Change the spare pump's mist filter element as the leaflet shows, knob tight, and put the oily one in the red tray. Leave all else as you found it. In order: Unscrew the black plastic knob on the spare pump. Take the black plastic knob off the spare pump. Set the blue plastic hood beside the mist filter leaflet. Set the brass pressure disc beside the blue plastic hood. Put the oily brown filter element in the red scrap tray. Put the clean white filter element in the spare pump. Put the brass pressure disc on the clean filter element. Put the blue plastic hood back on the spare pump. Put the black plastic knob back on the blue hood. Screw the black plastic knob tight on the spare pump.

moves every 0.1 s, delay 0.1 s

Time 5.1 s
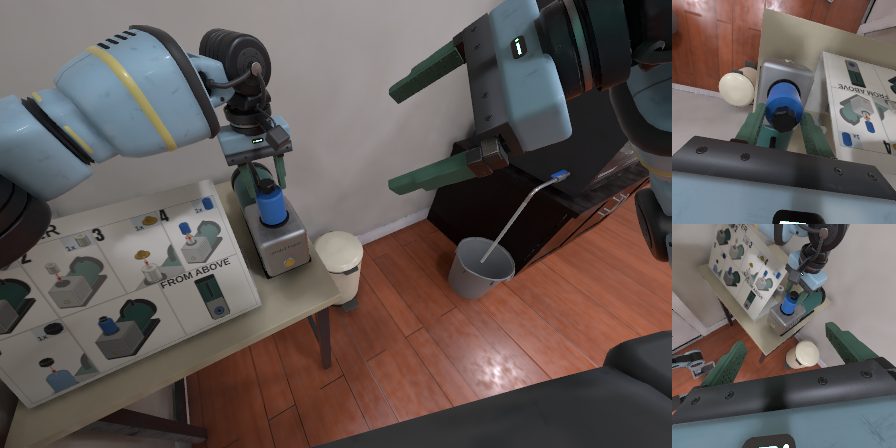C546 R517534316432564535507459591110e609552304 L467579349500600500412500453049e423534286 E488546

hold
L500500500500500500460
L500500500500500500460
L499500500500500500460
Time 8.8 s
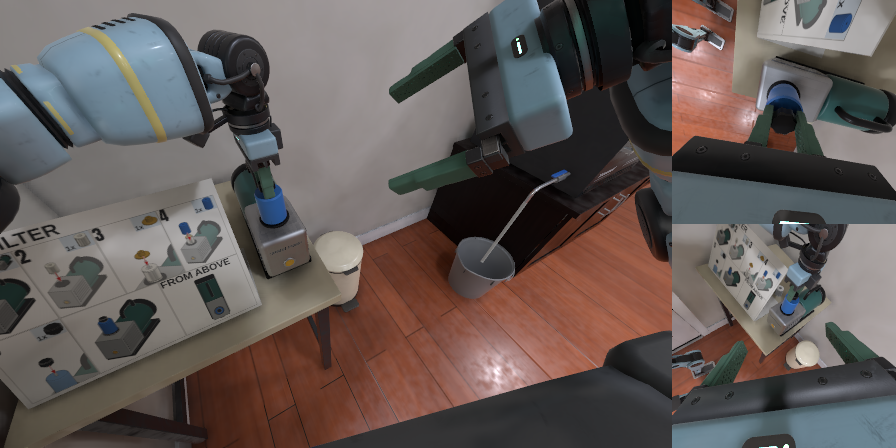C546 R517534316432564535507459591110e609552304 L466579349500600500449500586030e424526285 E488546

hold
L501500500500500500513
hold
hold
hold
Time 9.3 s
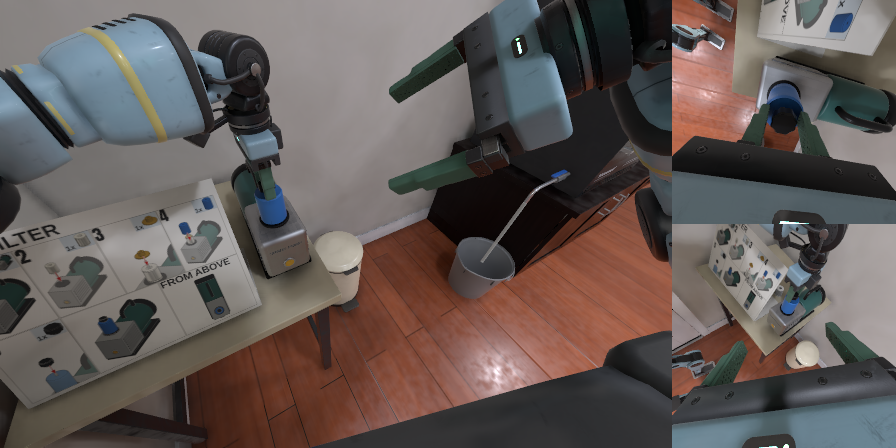C546 R517534316432564535507459591110e609552304 L466579349500600500449500586043e424526285 E488546

L500500500500510500500
L501500500500531500500
L502500499500548500500
L501500499500555500500
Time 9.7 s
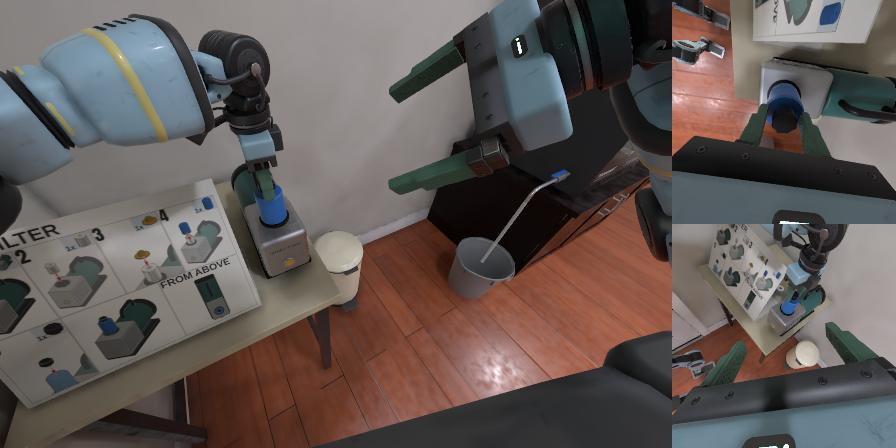C546 R517534316432564535507459591110e609552304 L467579349500600500477500597043e423527285 E488546

L500499500500555500500
L500500500500555500500
L500500500500556500500
L500500500500555500500
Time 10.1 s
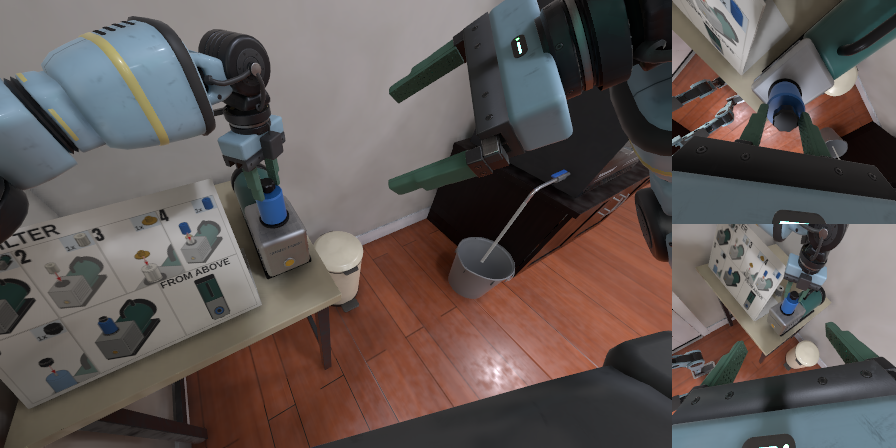C546 R517534316432564535507459591110e609552304 L467579349500600500548500588043e423529285 E488546

L500500500500555500500
L500500500500556500500
L500500500500555501500
L500500500500555501500
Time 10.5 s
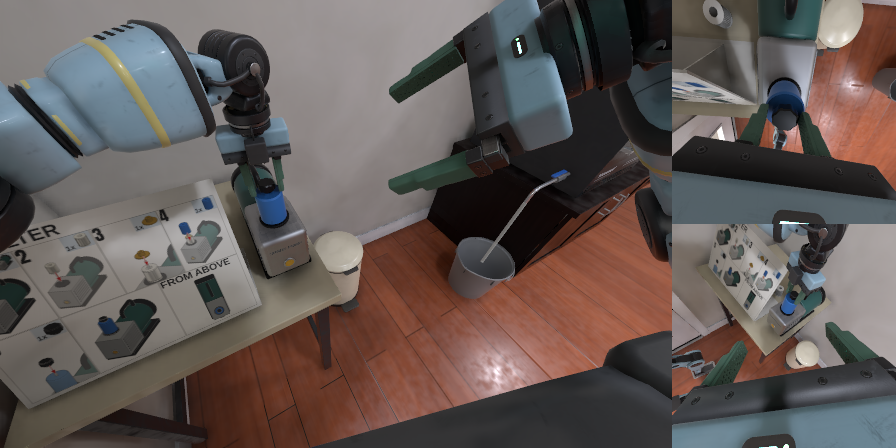C546 R517534316432564535507459591110e609552304 L467579349500600500599500512043e423530285 E488546

L501500500500555500500
L500500501500556500500
L500500501500556500500
L500500500500555500500
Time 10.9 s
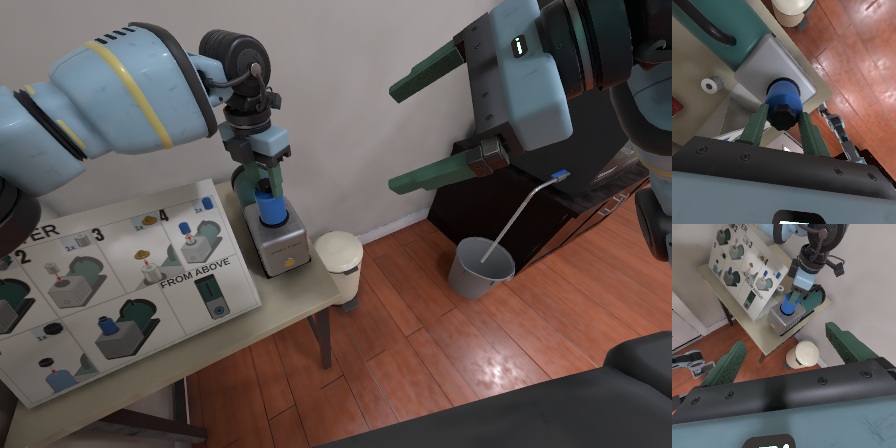C546 R517534316432564535507459591110e609552304 L467579349500600500582500443043e423531285 E488546

L500500499500555500500
L500500500500555500500e500498500
L500500500500556501500
L500500500500556501500
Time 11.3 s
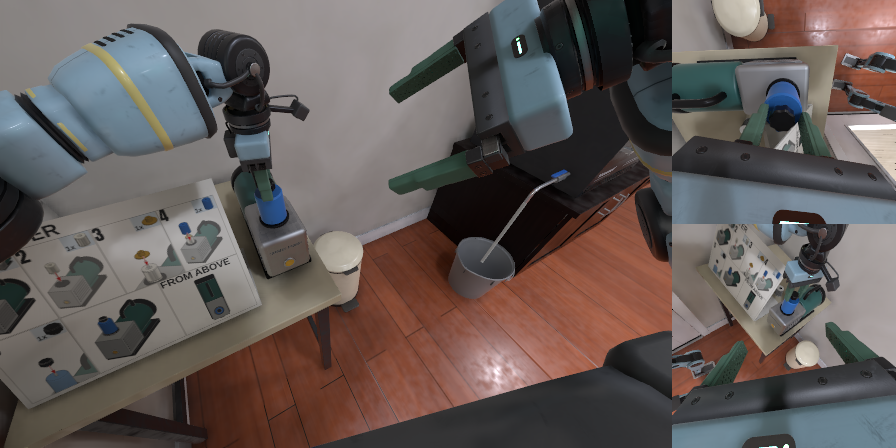C546 R517533316432564535507459591110e609552304 L467578349500600500502500400043e423531285 E488546

L501500500500555500500
L500500500499555500500
L500500500500555501500
L500500500500556500500
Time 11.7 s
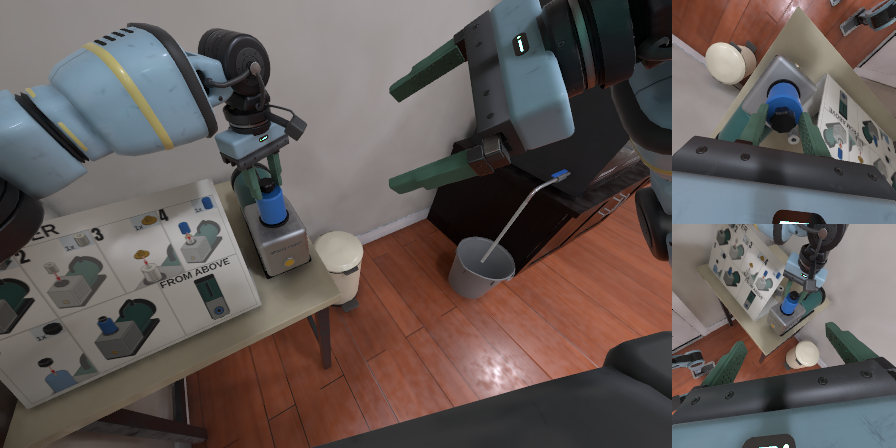C546 R517533316432564535507459591110e609552304 L467578349500600500435500424043e423532285 E488546

L500500500500556500500
L500500500500555501500
L500500500500546501500
L500500500500525500500
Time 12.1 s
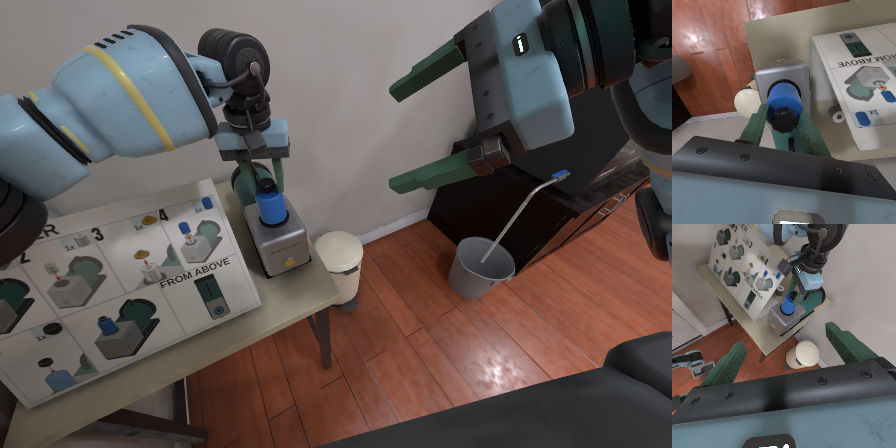C546 R517533316432564535507459591110e609552304 L467578349500600500400500507043e423533286 E488546

hold
L500500500500501500500
hold
hold
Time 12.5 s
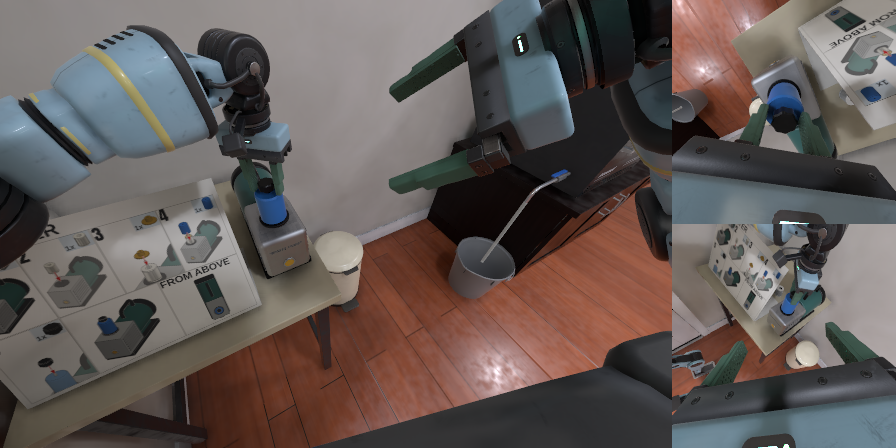C546 R517533316432564535507459591110e609552304 L467578349500600500402500521043e423533286 E488546

L500500500500500500460
L500500500500500500460
L500500500500500500462
hold
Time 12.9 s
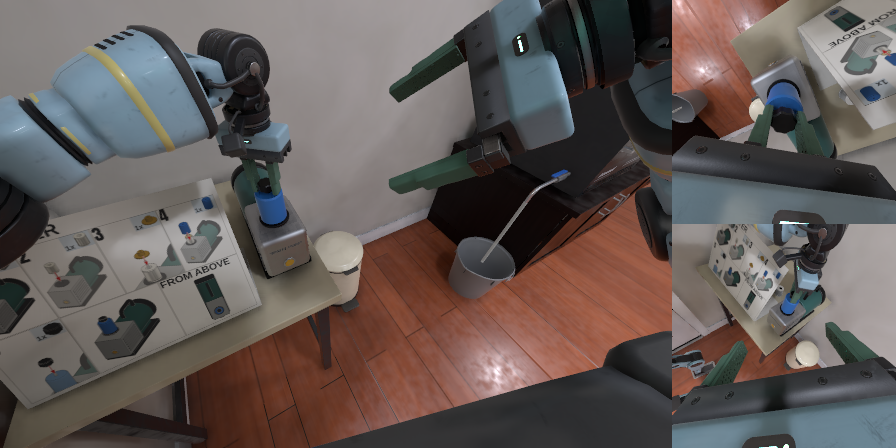C546 R517533316432564535507459591110e609552304 L467578349500600500402500521030e423533286 E488546

L501500500500491500500
L501500500500470500500
L501500500500452499500
L501500500500445499500
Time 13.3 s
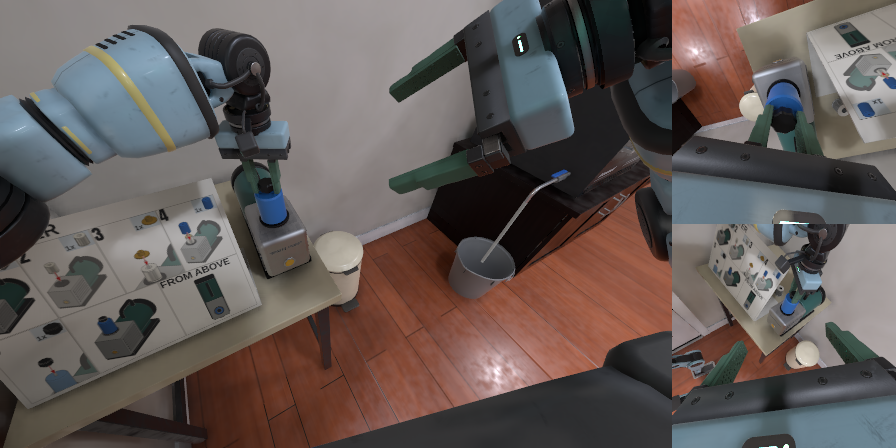C546 R517533316432564535507459591110e609552304 L467578349500600500400500491030e423533286 E488546

L500500500500445500500
L500500500500445499500
L500500500500444499500e499496499
L500500500500444499500
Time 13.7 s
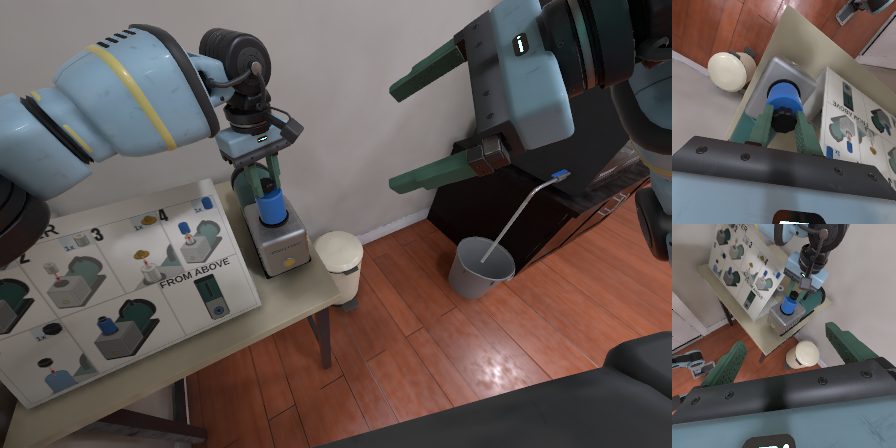C546 R517533316432564535507459591110e609552304 L467578349500600500440500420030e423533286 E488546

L499500499501444500500
L499500499501445500500
L499500499501445500500
L499500498501444500500
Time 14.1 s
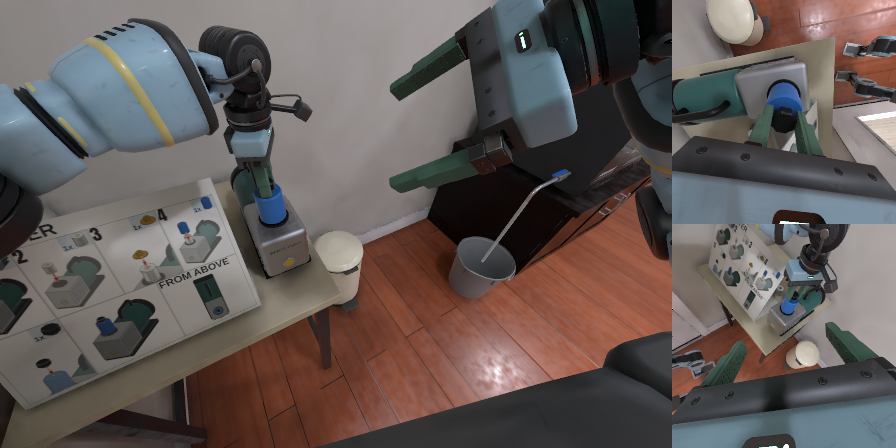C546 R517533316431564535507459591110e609552304 L467578349500600500530500404030e424531285 E488546

L499500498501444500500
L499500497500445500500
L499500497500445500500
L499500497500445500500
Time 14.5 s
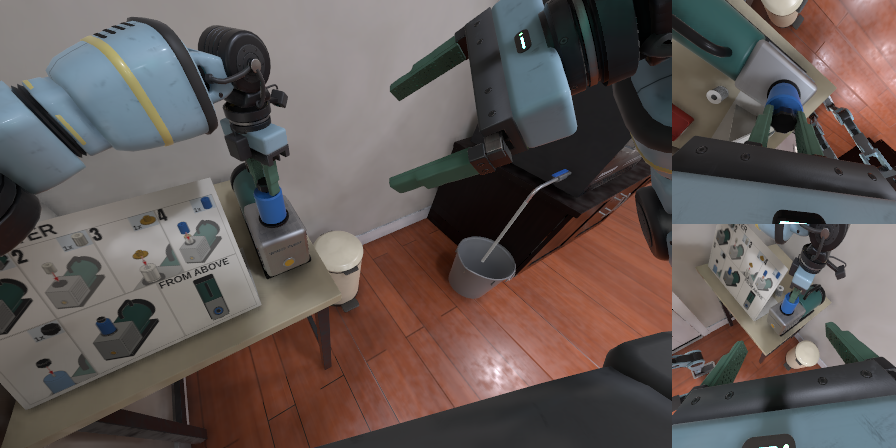C546 R517533316431564534507459591110e609552304 L467578349500600500586500449030e423530285 E488546

L500500496500444500500
L500500496500444500500
L500500496500445500500
L501500496500445500500e499493498
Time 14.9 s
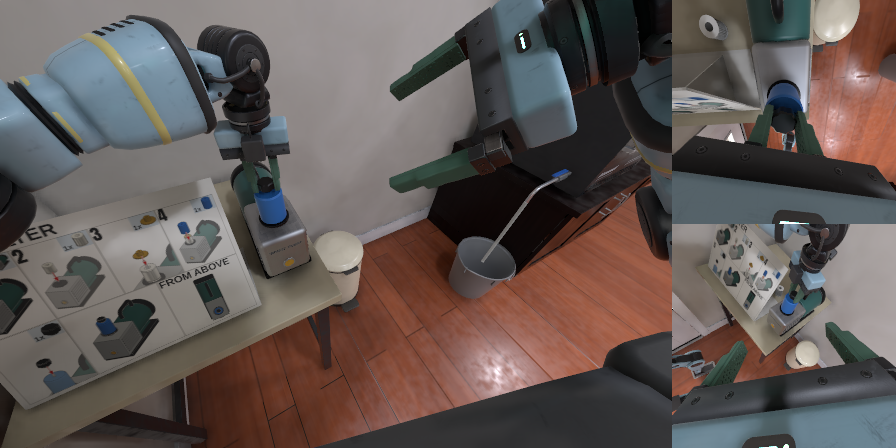C546 R517533316432564534507459591110e609552304 L467578349500600500592500540030e424529285 E488546

L501500496500445499500e498494499
L501500496500445499500
L502500497500445499500
L502500497501445499500
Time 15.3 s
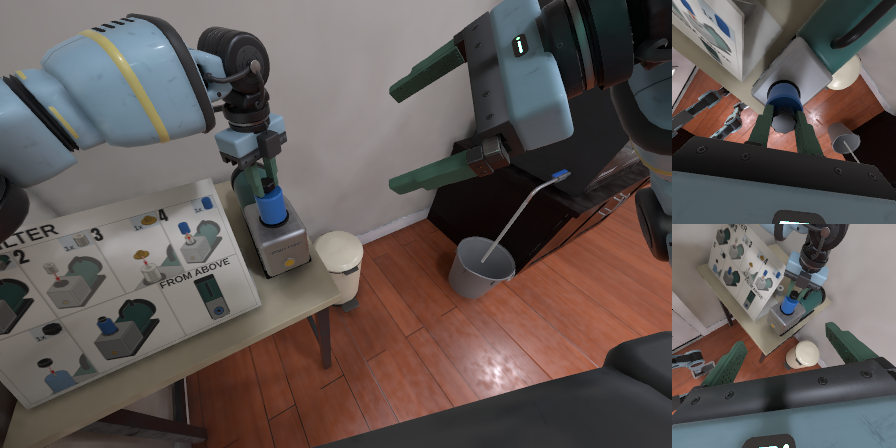C546 R517533316432564535507459591110e609552304 L466578349500600500541500591030e424528285 E488546

L502500497501445500500
L502500498500445500500
L502500498500453499500
L502500498501475500500
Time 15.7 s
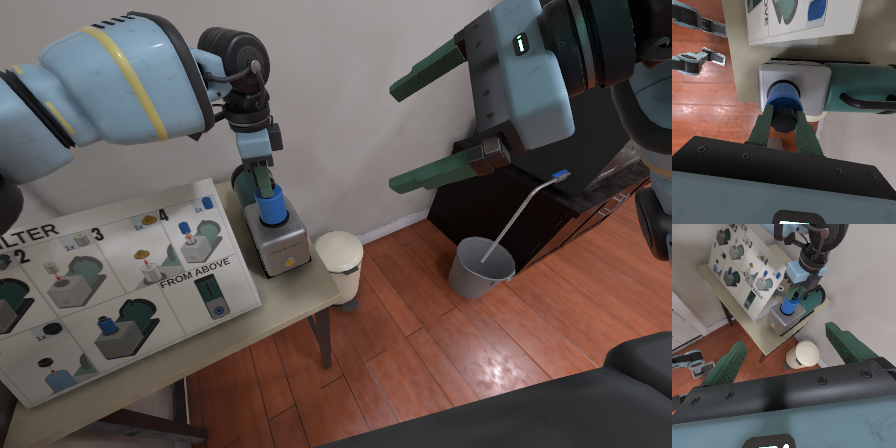C546 R517533316432564535507459591110e609552304 L466578349500600500455500589030e424526285 E488546

L502500499500493500500
hold
hold
L501500500500500500500
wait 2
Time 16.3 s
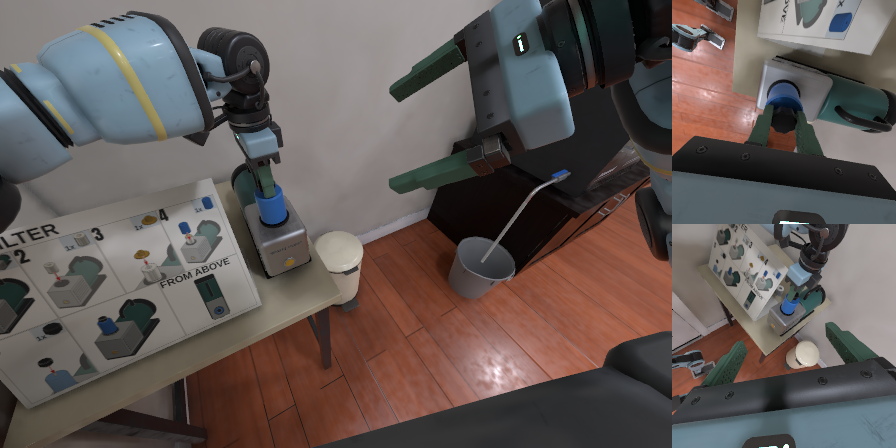C546 R517533316432564535507459591110e609552304 L466578349500600500449500586030e424526285 E488546

hold
L500500500500500500500
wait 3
L500500500500500500513
hold
hold
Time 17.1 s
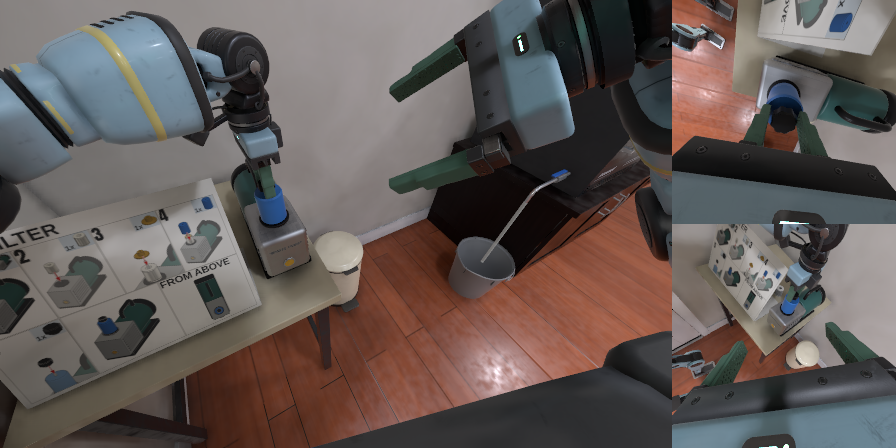C546 R517533316432564535507459591110e609552304 L466578349500600500448500586043e424526285 E488546

hold
L500500500500503500500
L501500500500521500500
L502500499500542500500
L501500499500552500500
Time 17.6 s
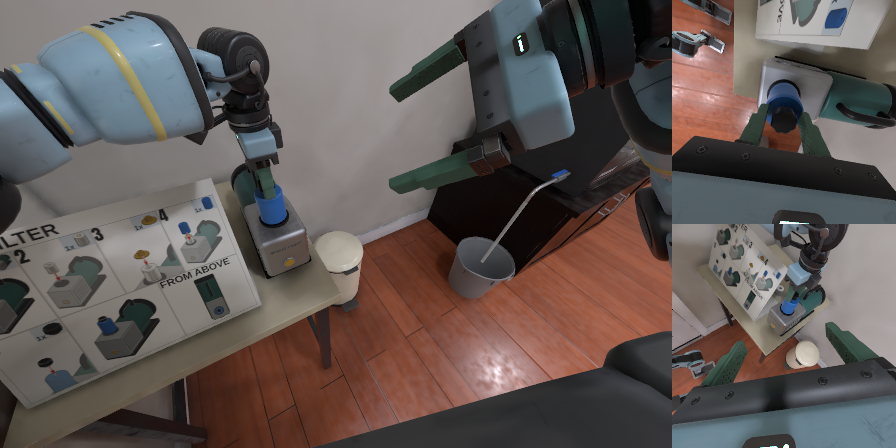C546 R517533316432564535507459591110e609552304 L466578349500600500460500592043e424527285 E488546

L500500500500555500500
L500500500500555500500
L501500500500555500500
L500500500500555500500
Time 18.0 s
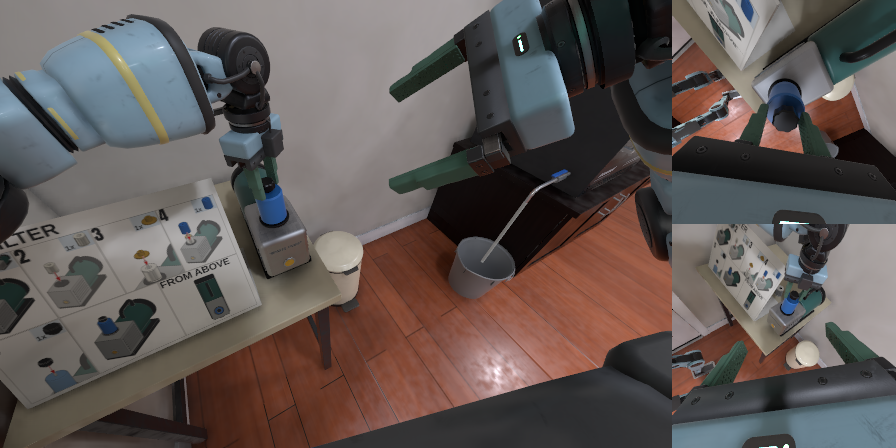C546 R517533316432564535507459591110e609552304 L467578349500600500539500592043e423528285 E488546

L500500500500555500500
L500500500500555500500
L500500500500556501500
L500500500500556500500
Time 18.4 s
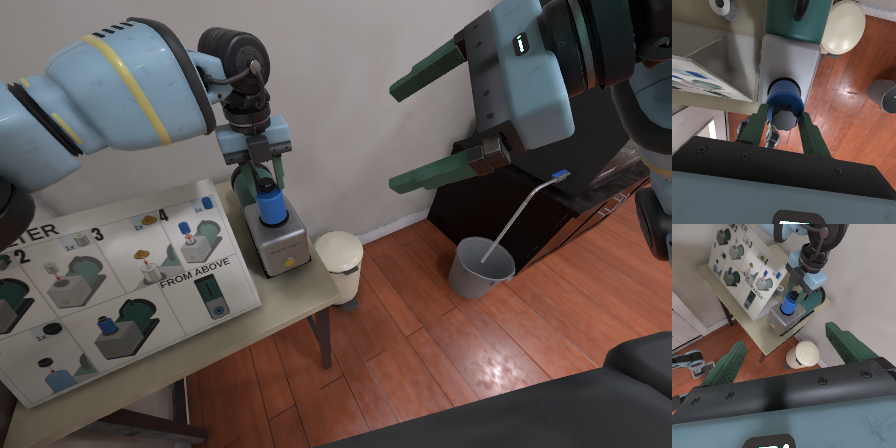C546 R517533316432564535507459591110e609552304 L467578349500600500597500523043e423530285 E488546

L500500500500555500500
L499500500500555500500
L500500500500556500500
L500500500500556500500
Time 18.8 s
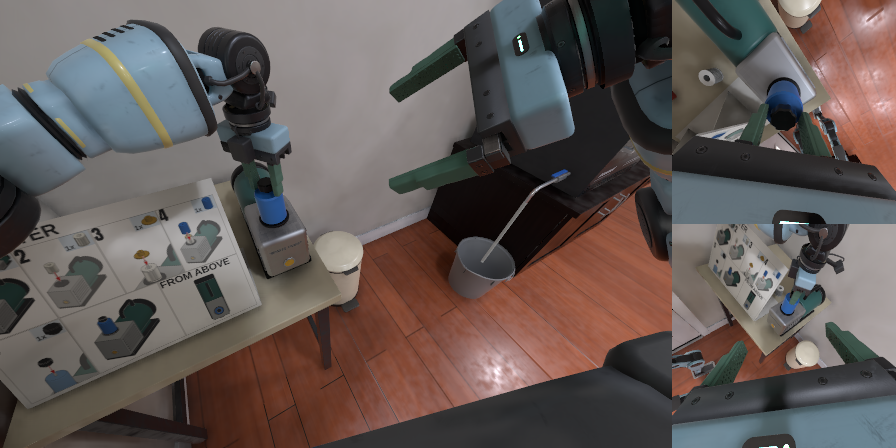C546 R517533316432564535507459591110e609552304 L467578349500600500588500452043e423531285 E488546

L500500500500555500500
L500500500500555500500
L500500500500555500500e500499500
L500500500500555501500
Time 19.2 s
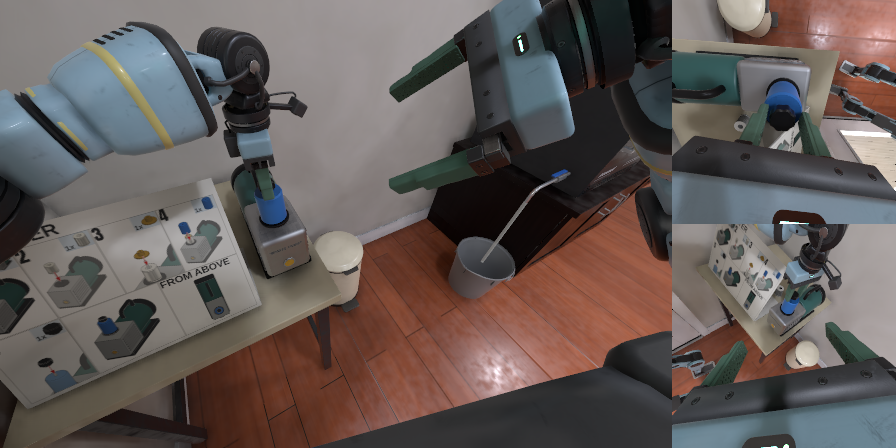C546 R517533316432564535507459591110e609552304 L467578349500600500523500403043e423532285 E488546

L500500500500555501500
L501500500500556500500
L501500500500556500500
L500500500500555500500
